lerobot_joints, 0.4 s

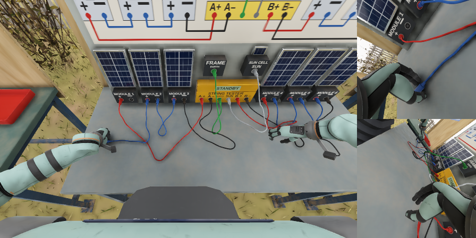R joints -1 83 -24 102 124 -48 -61, 349 -411 86, 13 -6 -99, 42 91 0, 26, tips 13 20 105, 18 58 105, 3 59 106. L joints 9 59 -42 115 29 -75 85, 381 333 13, 2 16 -99, -99 -12 -4, 26, tips 12 -20 104, 18 -59 105, 4 -59 106. Torso joints 390. Base. Head 0 54. Camera 71 -1 632, 57 0 -82, 0 -100 0
{"right_j1.pos": -0.6, "right_j2.pos": 82.6, "right_j3.pos": -24.0, "right_j4.pos": 101.9, "right_j5.pos": 124.4, "right_j6.pos": -48.2, "right_j7.pos": -61.0, "right_grip.pos": 32, "right_thumb_x.pos": 13.0, "right_thumb_y.pos": 19.9, "right_thumb_z.pos": 104.6, "right_index_x.pos": 17.6, "right_index_y.pos": 58.3, "right_index_z.pos": 105.1, "right_middle_x.pos": 3.4, "right_middle_y.pos": 58.7, "right_middle_z.pos": 105.6, "left_j1.pos": 8.8, "left_j2.pos": 59.4, "left_j3.pos": -41.8, "left_j4.pos": 114.6, "left_j5.pos": 28.9, "left_j6.pos": -75.1, "left_j7.pos": 84.9, "left_grip.pos": 33, "left_thumb_x.pos": 11.8, "left_thumb_y.pos": -20.0, "left_thumb_z.pos": 104.2, "left_index_x.pos": 17.9, "left_index_y.pos": -58.8, "left_index_z.pos": 105.5, "left_middle_x.pos": 3.7, "left_middle_y.pos": -59.2, "left_middle_z.pos": 105.8, "t1.pos": 390.4, "forward.pos": 0.0, "left.pos": 0.0, "turn_left.pos": 0.0, "pan.pos": -0.1, "tilt.pos": 54.1}

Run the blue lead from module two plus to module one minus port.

{"right_j1.pos": -0.4, "right_j2.pos": 82.5, "right_j3.pos": -24.1, "right_j4.pos": 101.9, "right_j5.pos": 124.4, "right_j6.pos": -48.3, "right_j7.pos": -60.8, "right_grip.pos": 32, "right_thumb_x.pos": 13.2, "right_thumb_y.pos": 20.8, "right_thumb_z.pos": 104.2, "right_index_x.pos": 18.3, "right_index_y.pos": 58.5, "right_index_z.pos": 105.0, "right_middle_x.pos": 4.2, "right_middle_y.pos": 58.7, "right_middle_z.pos": 105.6, "left_j1.pos": 8.7, "left_j2.pos": 59.4, "left_j3.pos": -41.8, "left_j4.pos": 114.4, "left_j5.pos": 28.7, "left_j6.pos": -74.8, "left_j7.pos": 84.8, "left_grip.pos": 18, "left_thumb_x.pos": 12.8, "left_thumb_y.pos": -25.3, "left_thumb_z.pos": 104.4, "left_index_x.pos": 17.9, "left_index_y.pos": -51.8, "left_index_z.pos": 105.5, "left_middle_x.pos": 3.7, "left_middle_y.pos": -51.9, "left_middle_z.pos": 104.8, "t1.pos": 390.2, "forward.pos": 0.2, "left.pos": 0.1, "turn_left.pos": 0.0, "pan.pos": -0.1, "tilt.pos": 54.1}
